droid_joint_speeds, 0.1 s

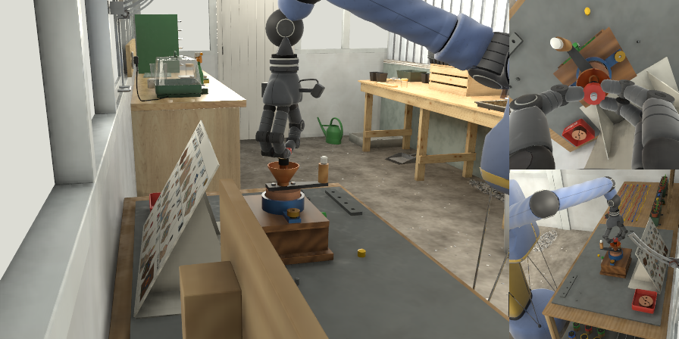R joints 119 25 -111 98 -79 24 118, 784 -90 224, 0 0 -100, 74 67 0, 23, tips 0 -26 159, 15 19 160, -15 19 160. Torso joints 593. Base. Camera 1203 888 487, -33 -91 -27, -94 34 -1

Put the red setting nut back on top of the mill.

[-0.04, 0.01, 0.09, 0.00, -0.09, -0.04, 1.83, 0.95, 0.000, 0.000, 0.000, 0.000, 0.000, 0.000, 0.000, 0.000, 0.000, -0.006, 0.000, 0.000, 0.00]
